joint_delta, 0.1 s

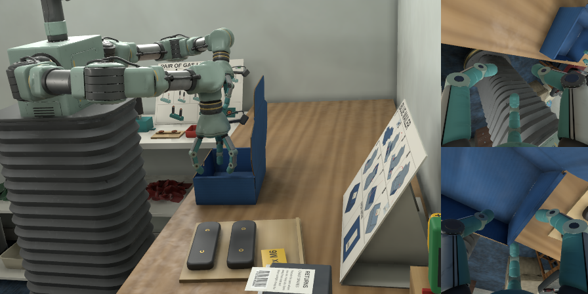R joints 94 33 -101 89 -118 99 -67, 547 -184 106, 0 -2 -100, 5 -100 2, 74, tips 0 -44 147, 39 23 147, -39 23 147. L joints 75 66 -68 108 -100 95 -29, 451 271 172, 3 -50 -87, 76 -55 34, 62, tips 0 39 147, 34 -19 147, -33 -19 147. Torso joints 344. Base. Camera 920 -1463 583, -26 92 -30, 97 24 -9

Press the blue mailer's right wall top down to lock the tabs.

R482499504496499482503501t500500500i500500500m500500500 L500500500500500500500501t500500500i500500500m500500500 B500500500
